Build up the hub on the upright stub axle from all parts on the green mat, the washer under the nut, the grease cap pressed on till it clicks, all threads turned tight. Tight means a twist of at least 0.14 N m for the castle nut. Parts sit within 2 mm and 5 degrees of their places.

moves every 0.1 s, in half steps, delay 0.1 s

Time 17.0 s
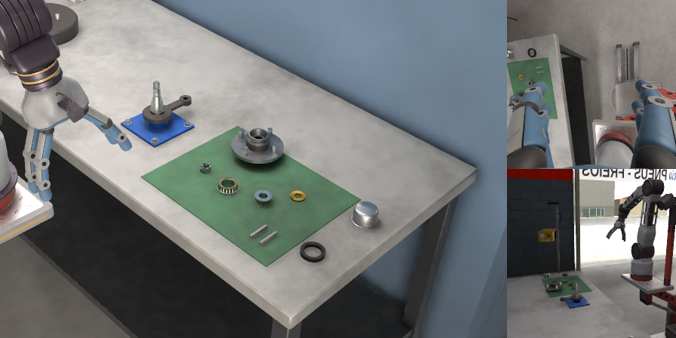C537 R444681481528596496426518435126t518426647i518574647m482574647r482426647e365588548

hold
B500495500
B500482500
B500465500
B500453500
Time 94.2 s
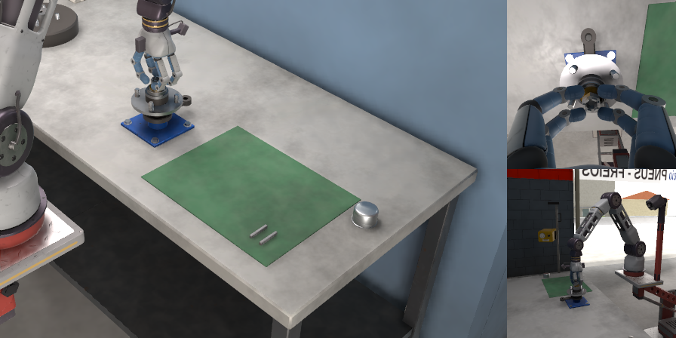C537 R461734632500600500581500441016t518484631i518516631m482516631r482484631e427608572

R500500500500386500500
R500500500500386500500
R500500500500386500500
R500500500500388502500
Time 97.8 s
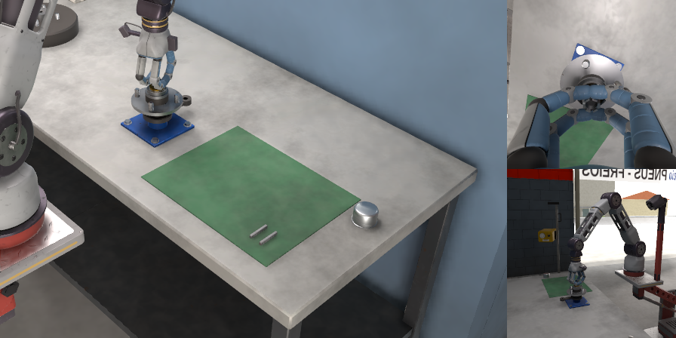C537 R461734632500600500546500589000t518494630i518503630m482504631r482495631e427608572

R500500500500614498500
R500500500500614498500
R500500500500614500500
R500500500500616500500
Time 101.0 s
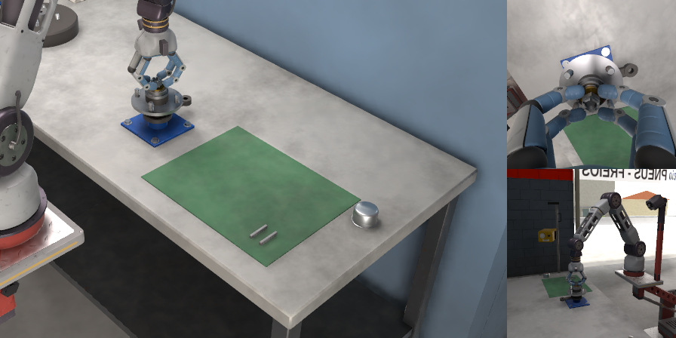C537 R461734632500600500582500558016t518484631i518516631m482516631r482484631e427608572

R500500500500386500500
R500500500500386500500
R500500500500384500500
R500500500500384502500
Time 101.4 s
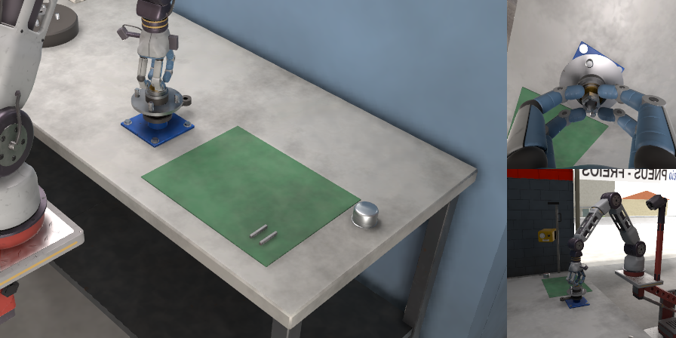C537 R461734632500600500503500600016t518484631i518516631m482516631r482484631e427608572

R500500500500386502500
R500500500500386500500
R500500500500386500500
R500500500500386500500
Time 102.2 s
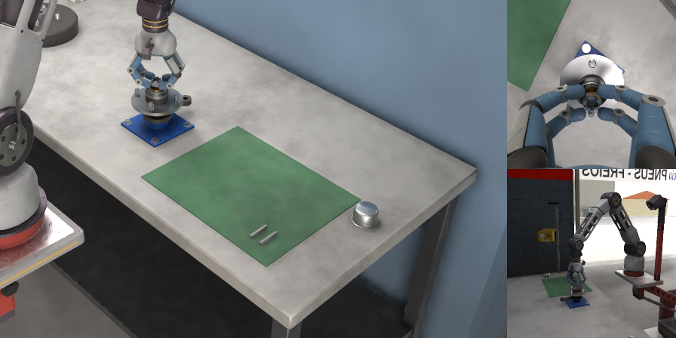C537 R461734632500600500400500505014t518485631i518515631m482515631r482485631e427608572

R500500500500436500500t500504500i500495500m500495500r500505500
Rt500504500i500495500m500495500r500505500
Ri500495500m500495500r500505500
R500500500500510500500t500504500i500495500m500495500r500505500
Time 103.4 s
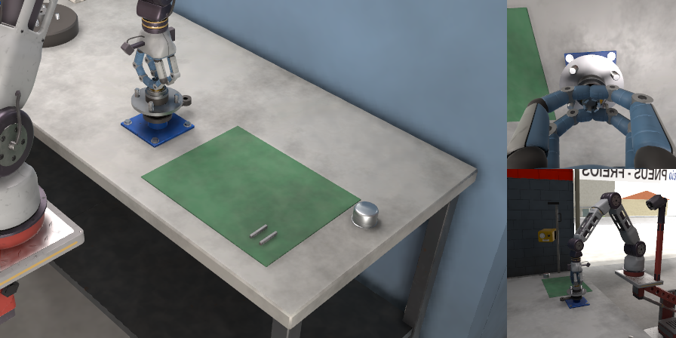C537 R461734632500600500448500585000t519493630i518504629m482506630r482495629e427608572

R500498500498616500500
R500500500498614500500
R500500502500614498500
R500498500500616498500
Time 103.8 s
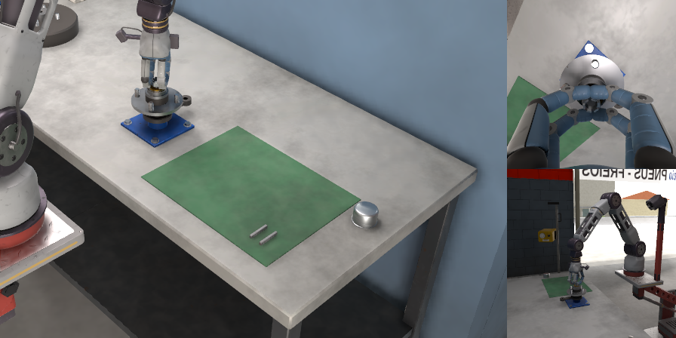C537 R461734632500600500527500596000t519493630i518504629m482506630r482495629e427608572

R500500500500616500500
R500500500500614500500
R500500500500614500500
R500500500500614498500
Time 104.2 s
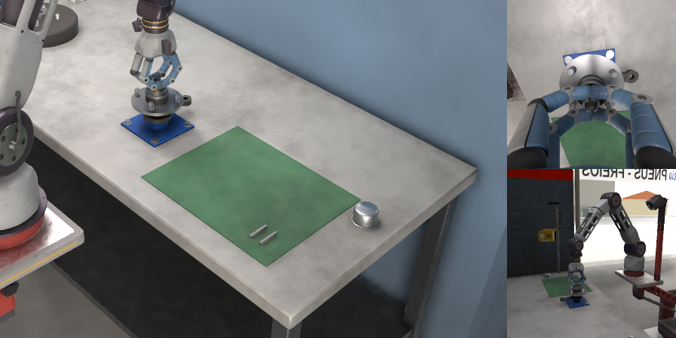C537 R461734632500600500584500554000t519493630i518504629m482506630r482496630e427608572

R500500500500616498500
R500500500500616500500
R500500502500614500500
R500500502500614500500
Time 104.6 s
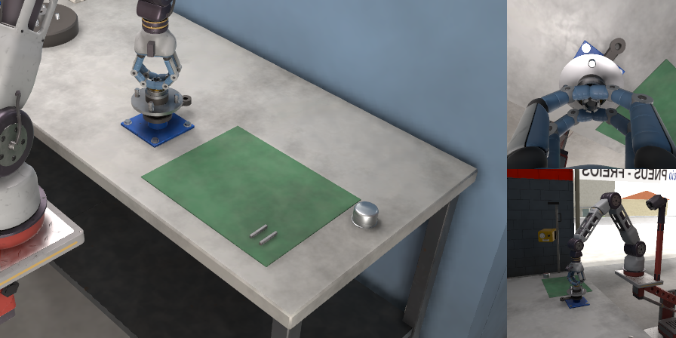C537 R461735632500600500597500475000t519493630i518504629m482506630r482496630e427608572

R500500502500614498500
R500500500500616498500t500508496
R500500502500616500500i500488492m500486491
R500500502500614500500t500505497i500493495m500490494r500507495
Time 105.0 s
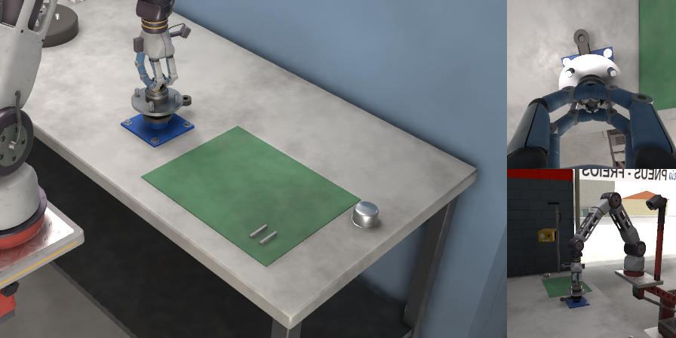C537 R460735632500600500538500407000t519495629i518504629m482506630r482496630e427608572

R500500500500614500500t500500499i500499499m500497499r500500499
R500500500500604500500t500496501i500504501m500503501r500496501
R500500500500566500500t500493501i500508501m500506501r500492501
Rt500489502i500512501m500510500r500489501
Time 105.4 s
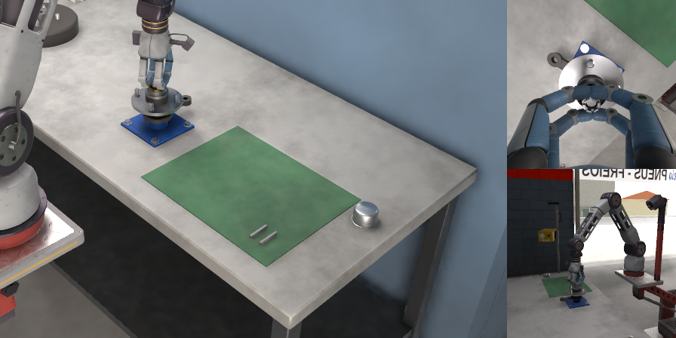C537 R461735632500600501471501404000t519491630i518507630m482508631r482493630e427608572

Rt500491501i500512501m500510500r500491501
R500500500t500496500i500506500m500506500r500495500
Rt500500499i500502500m500502500
R500500500500466500500i500499500
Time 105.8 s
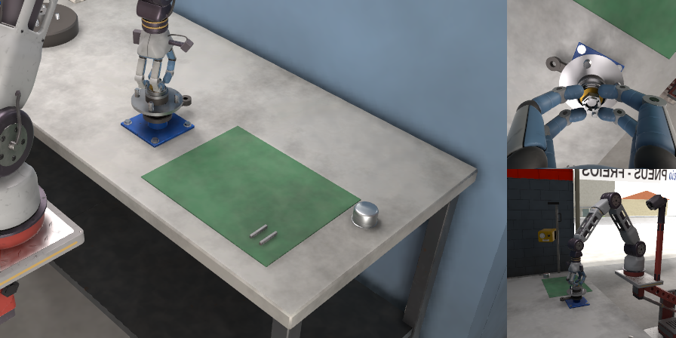C537 R461735632500600501469501405018t519483631i518517630m482517631r482484631e427608572

R500500500500422500500t500501500m500499500
R500500500500394500500
R500500500500386500500
R500500500500384500500
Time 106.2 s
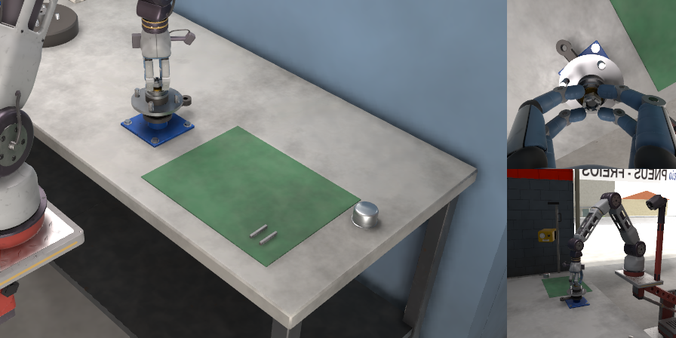C537 R461735632500600500535500406016t519484631i518516631m482516631r482484631e427608572

R500500500500384500500
R500500500500384500500
R500500500500384500500
R500500500500384502500
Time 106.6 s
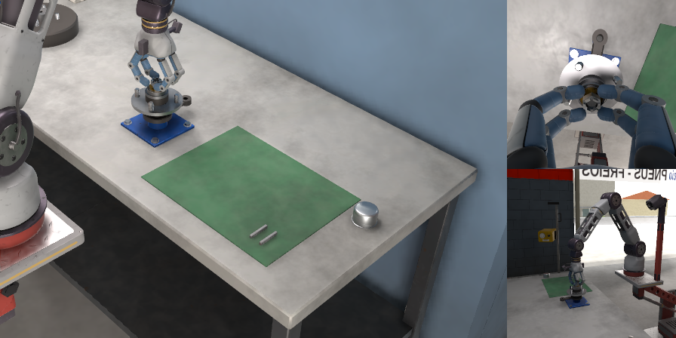C537 R461735632500600500588500453016t519484631i518516631m482516631r482484631e427608572

R500500500500386502500
R502500500500386500500
R500500500500384500500
R500500500500384500500
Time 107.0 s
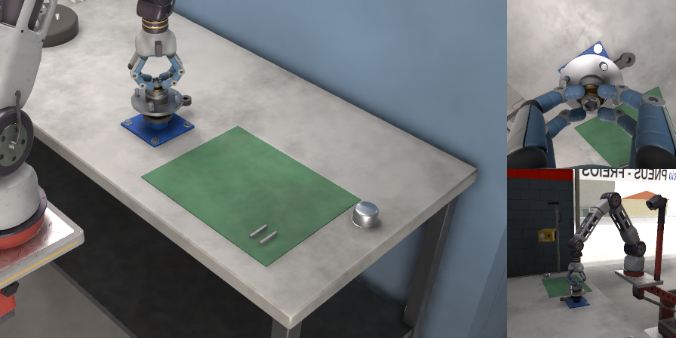C537 R461735632500600500590500543016t519484631i518516631m482516631r482484631e427608572

R500500500500384500500
R500500500500384500500
R500500500500384502500
R500500500500386502500
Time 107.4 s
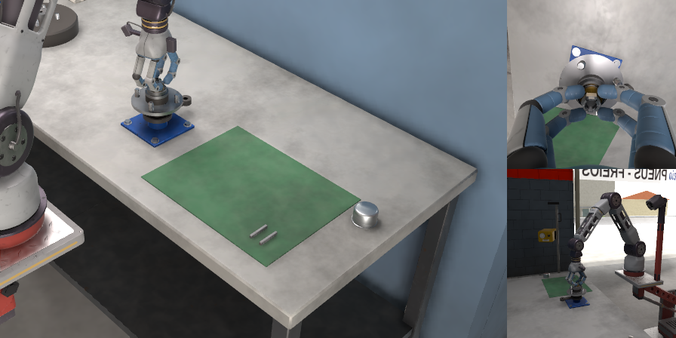C537 R461735632500600500529500596016t519484631i518516631m482516631r482484631e427608572

R500500500500386500500
R500500500500384500500
R500500500500384500500
R500500500500384500500
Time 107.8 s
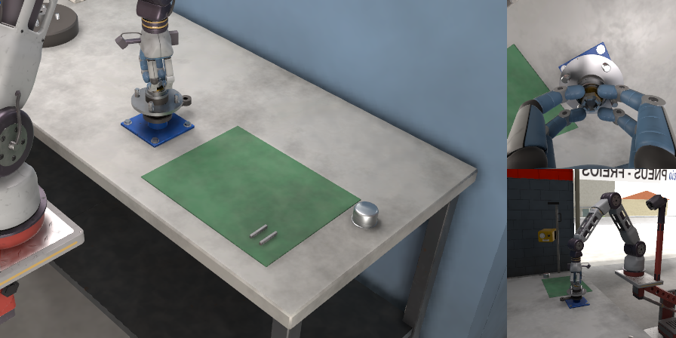C537 R461735632500600500449500586016t519484631i518516631m482516631r482484631e427608572

R500500500500384500500
R500500500500386500500
R500500500500386500500i500499500r500501500
R500500500500384500500t500504500i500496500m500496500r500504500
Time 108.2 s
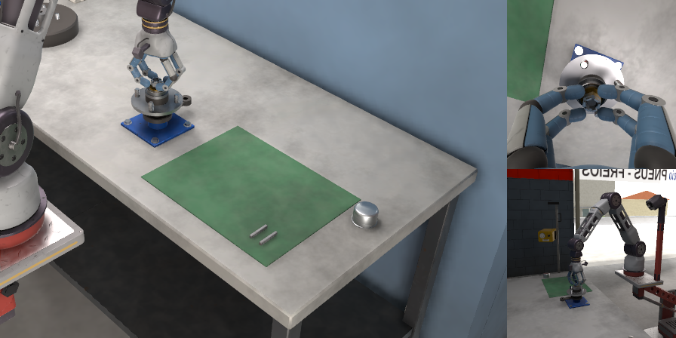C537 R461734632500600500402500521016t519484631i518516631m482516631r482484631e427608572

R500500500500386500500t500505500i500495500m500495500r500505500
R500500500500418500500i500495500m500495500r500505500
R500500500500462500500t500504500i500495500m500495500r500505500
Rt500503500i500495500m500495500r500505500
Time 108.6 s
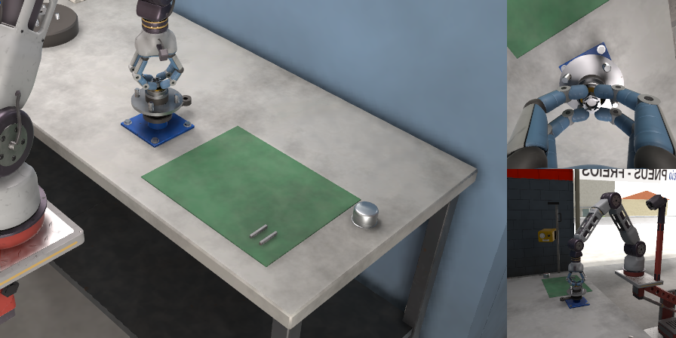C537 R461735632500600500407500464005t519489631i518510631m482510631r482490631e427608572

Rt500504500i500495500m500495500r500505500
R500500500500534500500t500504500i500495500m500495500r500504500
R500500500500578500500t500504500r500503500
R500500500500606500500t500501498i500496497m500496497r500504497
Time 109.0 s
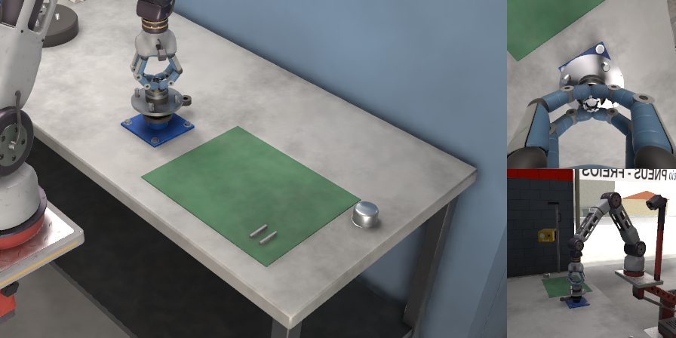C537 R461734632500600500402500479000t519493631i518506631m482507632r482494631e427608572

R500500500500614500500t500504496i500492494m500491494r500508494
R500500500500616500500t500507493i500487490m500487490r500513490
R500500500500616500500t500508494i500487491m500486490r500513491
R500500500500616500500t500509495i500487492m500486491r500513492
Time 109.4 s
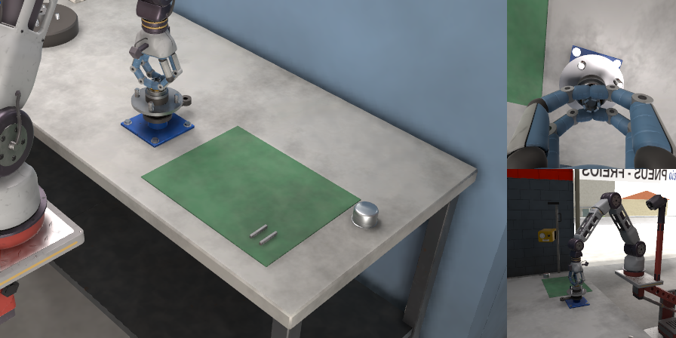C537 R461735632500600500424500565000t519493629i518504629m482506630r482495629e427608572

R500500500500616500500
R500500500500616500500
R500500500500616500500r500513492
R500500500500616500500
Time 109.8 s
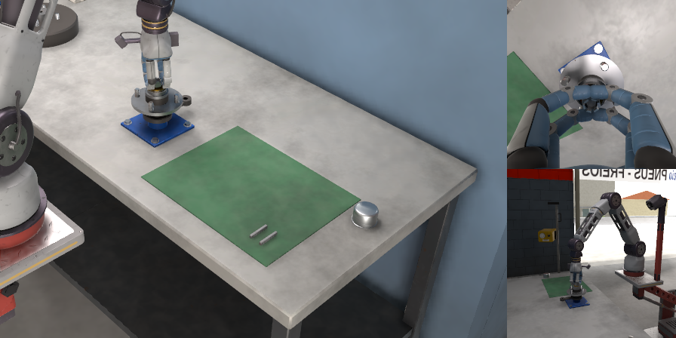C537 R461735632500600500497500600000t519494630i518504630m482506630r482495629e427608572

R500500500500616500500
R500500500500616500500
R500500500500616500500
R500500500500616500500m500485491
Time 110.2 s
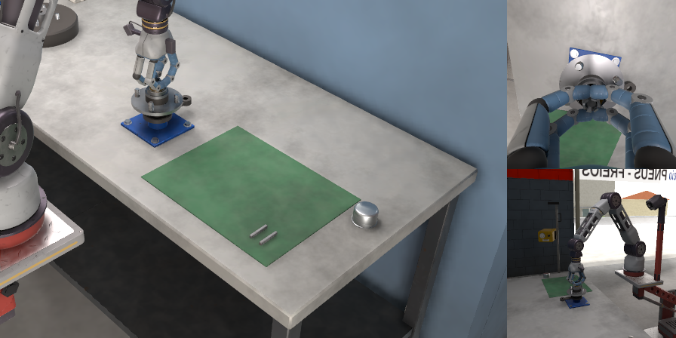C537 R461735632500600500572500570000t519494630i518504630m482506630r482495629e427608572

R500500500500616500500
R500500500500614500500
R500500502498614500500
R500500502498616498500
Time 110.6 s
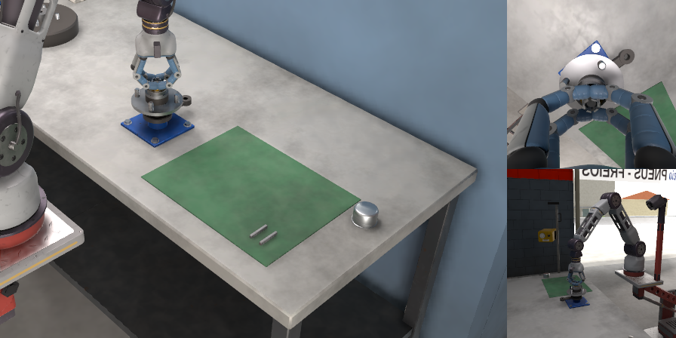C537 R461735632500600500600500495000t519494630i518504630m482506630r482495630e427608572

R500500500500616498500
R500498500500616498500
R500500502500616500500
R500500502500616500500
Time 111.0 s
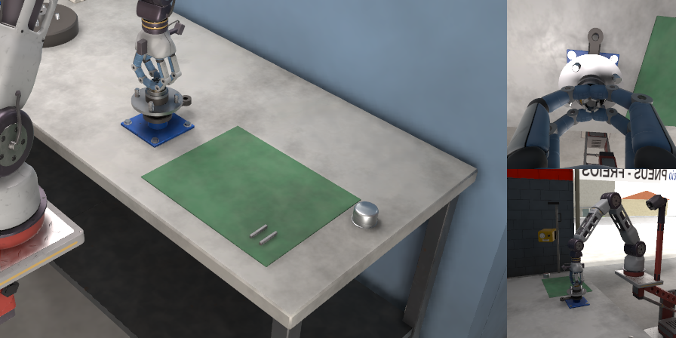C537 R460735632500600500563500423000t519495630i518503630m482506630r482495630e427608572

R500500500500616500500i500489493m500487492r500512493
R500500500500616498500t500502499i500497498m500494497r500505498
R500500500500614498500t500498501i500503501m500501501r500498501
R500500500500582500500t500495501i500507501m500504500r500495501
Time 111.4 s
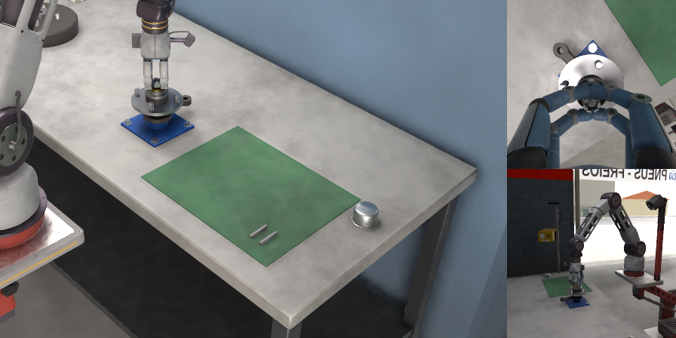C537 R461735632500600500496500400000t519494630i518503630m482507631r482495630e427608572

R500500500500538500500t500491501i500510500m500507499r500492500
Rt500489501i500512500m500509499r500491500
Rt500494500i500508500
Ri500504500m500503500
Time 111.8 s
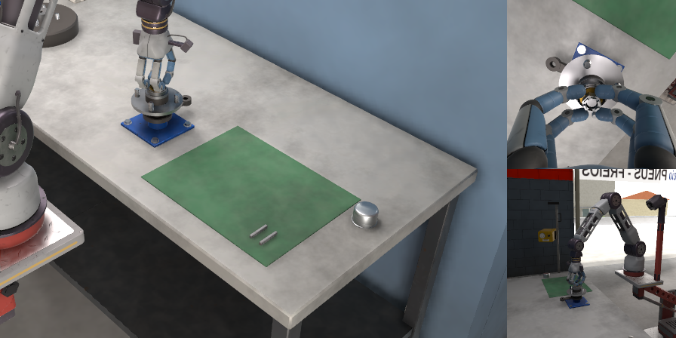C537 R461735632500600500469501405017t519483631i518516630m482515630r482486631e427608572

R500500500500486500500t500501499
R500500500500448502500
R500500500500412502500
R500500500500396500500i500499500
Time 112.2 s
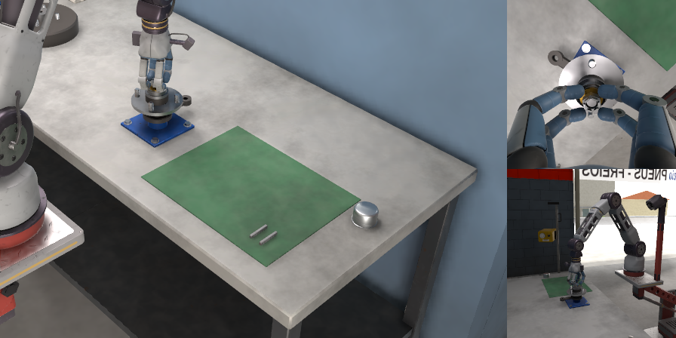C537 R461735632500600500502500400017t519484630i518517630m482516630r482484631e427608572

R500500500500392500500
R500500500500392500500
R502500500500392500500
R500500500500392500500
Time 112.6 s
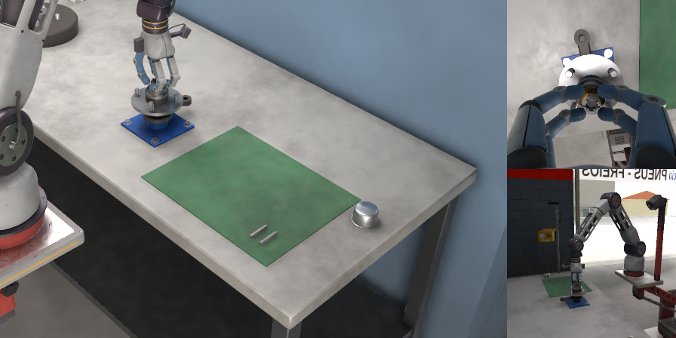C537 R461735632500600500564500424016t519484630i518516630m482516630r482484631e427608572

R500500500500392500500
R500500500500392502500
R500500500500392502500
R500500500500392500500
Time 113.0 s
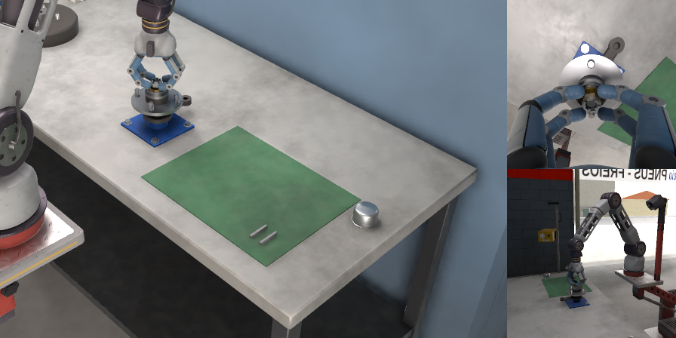C537 R461735632500600500600500501016t519484630i518516630m482516630r482484631e427608572

R500500500500392500500
R500500500500392500500
R500500500500392502500
R500500500500392502500
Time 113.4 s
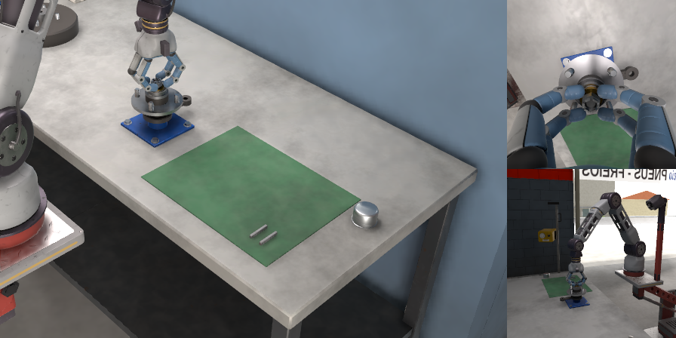C537 R461735632500600500577500563016t519484630i518516630m482516630r482484631e427608572

R500500500500392500500
R500500500500392500500
R500500500500392500500
R500502500500392502500
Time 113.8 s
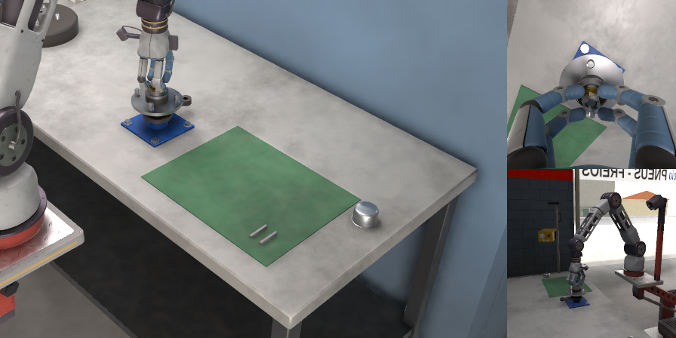C537 R461735632500600500501500600016t519484630i518516630m482516630r482484631e427608572

R500500500500392502500
R500500500500392500500
R500500500500392500500
R500500500500392500500
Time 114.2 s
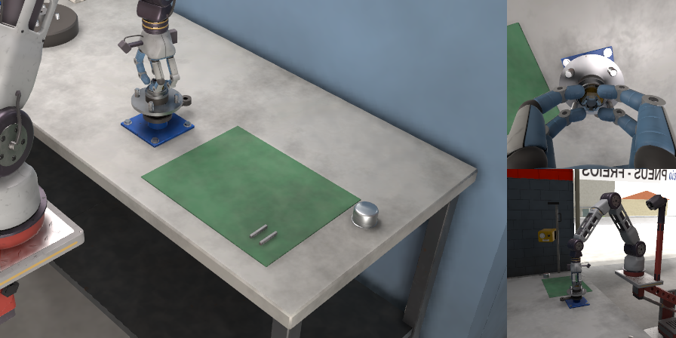C537 R461735632500600500438500578016t519484630i518516630m482516630r482484631e427608572

R500500500500392500500
R500498500500392500500
R500500500500392500500t500502500i500498500m500498500r500503499
R500500500500392502500t500505500i500496500m500496500r500505499
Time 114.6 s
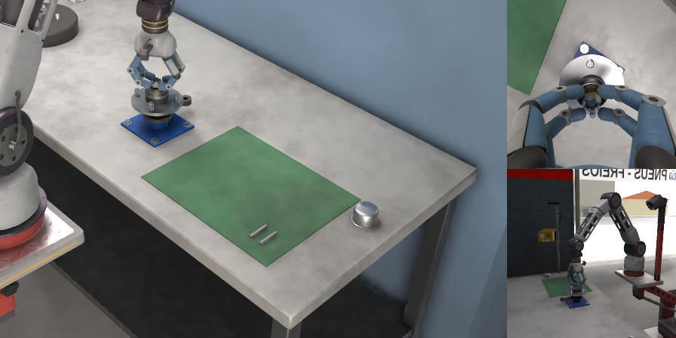C537 R461735632500600500400500502015t519484630i518515630m482516630r482485631e427608572

R500500500500404502500i500496500m500496500r500505500
R500500500500442500500t500504500i500496500m500495500r500505500
Rt500503500i500496500m500495500r500505500
Rt500503500i500495500m500495500r500505500
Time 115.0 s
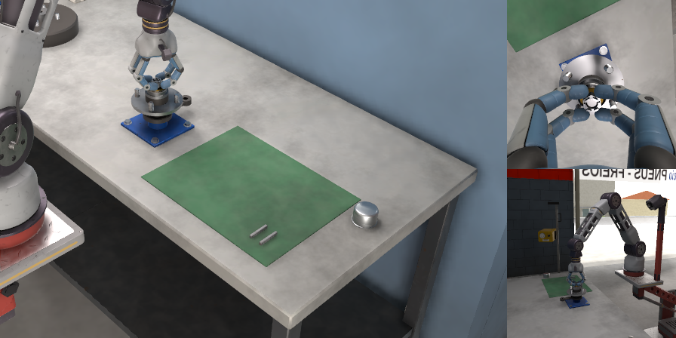C537 R461735632500600500409500459004t519490630i518510630m482510630r482491630e427608572

R500500500500514500500t500504500i500495500m500495500r500505500
R500500500500552500500t500504500i500495500m500495500
R500500500500588500500t500504500
R500500500500606500500t500501498i500497498m500496497r500504497
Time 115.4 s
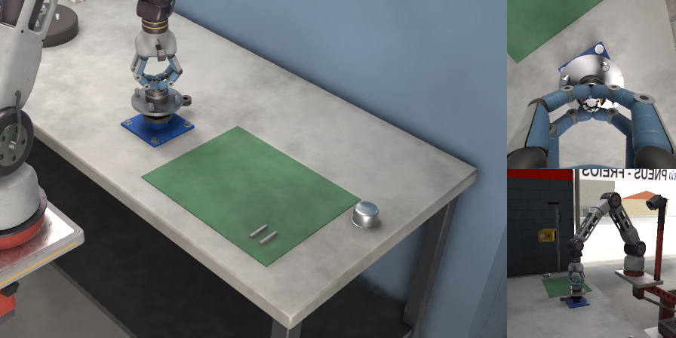C537 R461735632500600500402500481000t519493631i518506631m482507631r482494631e427608572

R500502500500608500500t500504496i500492494m500491494r500509494
R500502500500608500500t500508493i500487490m500487490r500514490
R500500500500608500500m500486491
R500498500500608498500i500488493r500514491
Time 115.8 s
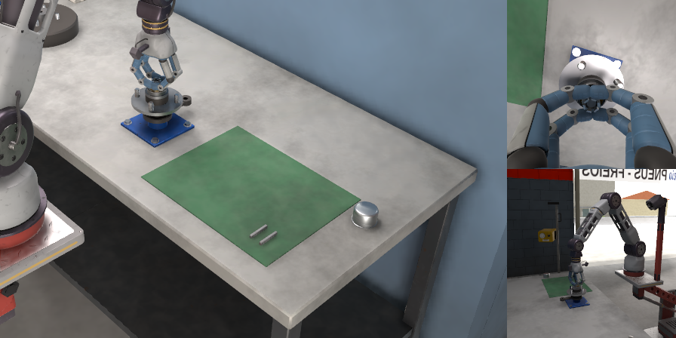C537 R461735632500600500422500563000t519494629i518505629m482506630r482496629e427608572

R500498500500608498500i500488493
R500500500500608500500
R502500500500610500500t499508495
R500500500500610500500
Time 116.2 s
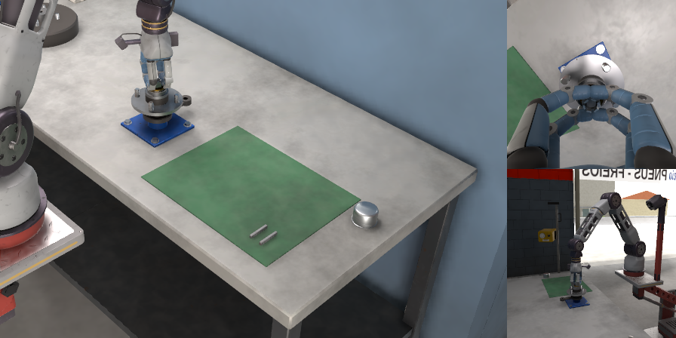C537 R461735632500600500489500599000t519494629i518504629m482506630r482496630e427608572

R500498500500608500500
R500498500500608500500
R500500500500608500500m500486491
R500500500500608500500t500509495
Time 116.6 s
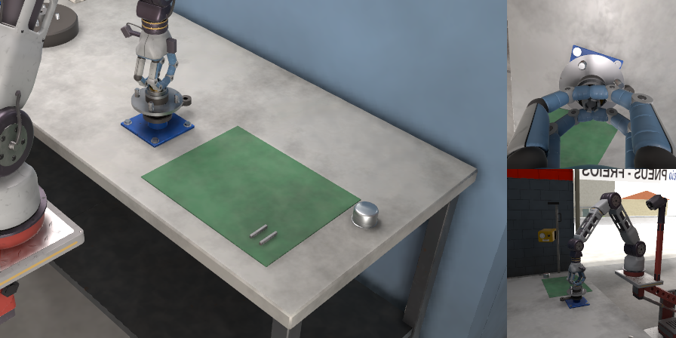C537 R461735632500600500562500578000t518493630i518504629m482506630r482497630e427608572

R500500500500608500500
R500500500500608500500
R500500500500608500500i500488492
R500500500500608498500
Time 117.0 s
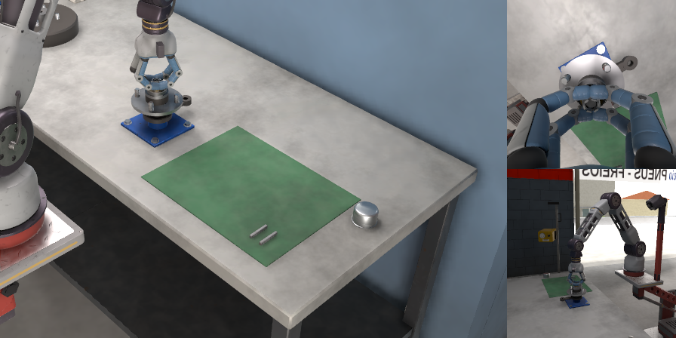C537 R461735632500600500599500512000t518494630i518504629m482506630r482497630e427608572

R500500500500608498500
R500500500500608500500
R500500500500610500500
R500500500498610500500
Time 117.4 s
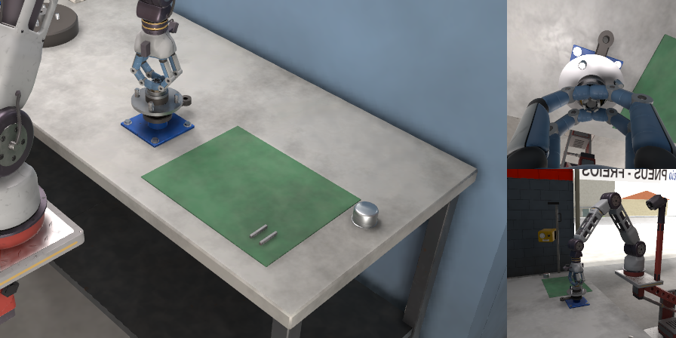C537 R461735632500600501585500447000t518494630i518504629m482506630r482497630e427608572

R500500502498608500500
R500500500500608500500r500513491
R500500500500608498500t500505497i500493496m500491495r500506495
R500500500500608500500t500501500i500499500m500498499r500499499
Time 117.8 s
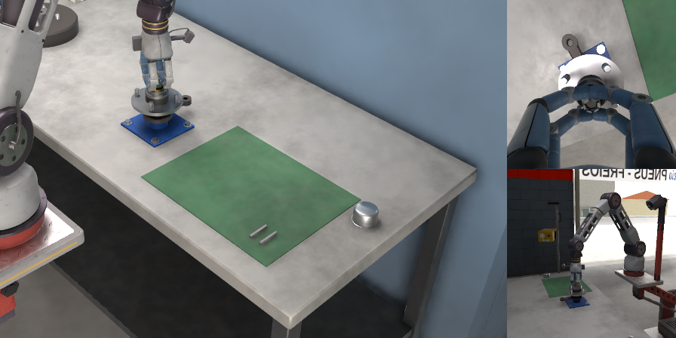C537 R461735632500600500513500401000t518494630i518504629m482506630r482497630e427608572

R500500502500596500500t500497501i500504501m500503501r500495501
R500500502500556500500t500493501i500507501m500506501r500491501
R500500502500520500500t500490500i500510500m500510500r500488501
Ri500509500m500510499r500491500
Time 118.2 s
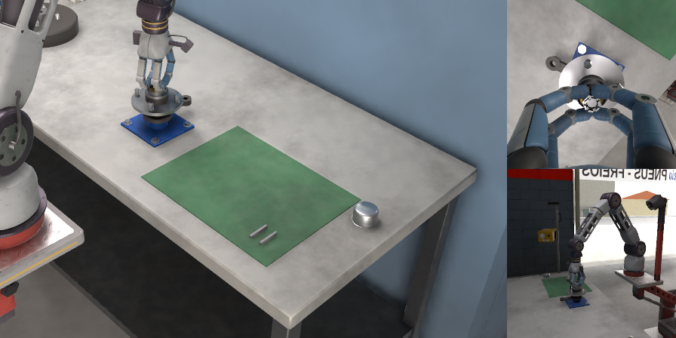C537 R461735632500600500470500405005t518488631i518509630m482510631r482490631e427608572

Rt500497500m500506500r500495500
R500500498500496500500t500501500i500501500m500500501r500499500
R500500498500464500500t500499500i500503500m500501500r500498500
R500500500500422500500t500495500i500506500m500505500r500494500
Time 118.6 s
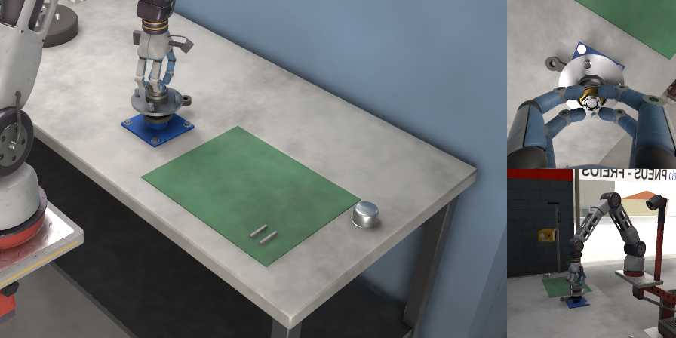C537 R461735632500600500478500402017t518484631i518516630m482517631r482484631e427608572

R500500500500398500500t500494500r500494500
R500500500500392500500
R500500500500392500500i500502500
R500500500500392500500
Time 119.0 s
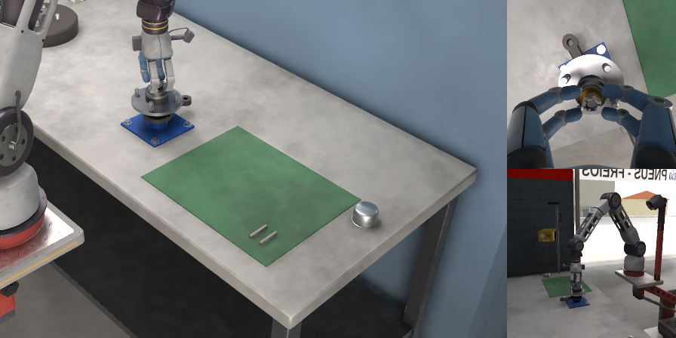C537 R461735632500600500551500414028t518478631i518522630m482522631r482478631e427608572

R500500500500390500500
R500500500500390500500
R500500500500392502500
R500500500500392502500
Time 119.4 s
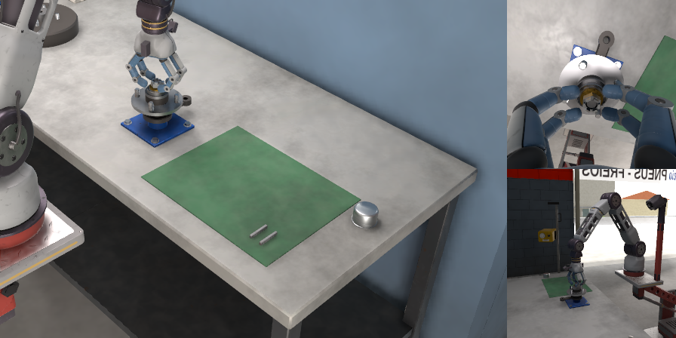C537 R461735632500600500594500466029t518478631i518523631m482522631r482478631e427608572

R502500500500390500500
R500500500500390500500
R500500500500392500500
R500500500500392502500
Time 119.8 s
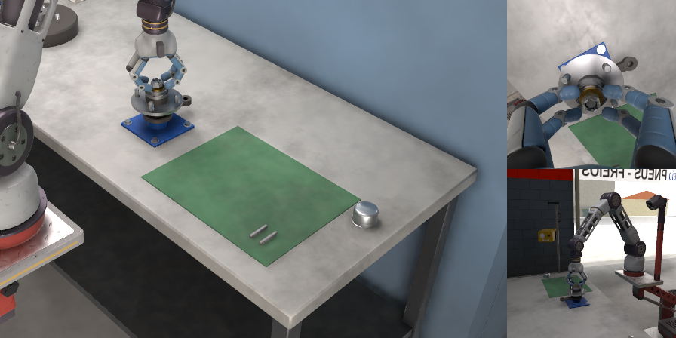C537 R461735632500600500586500551029t518478631i518523631m482522631r482478631e427608572

R500500500500392502500
R500500500500390500500
R500500500500390500500
R500500500500392500500
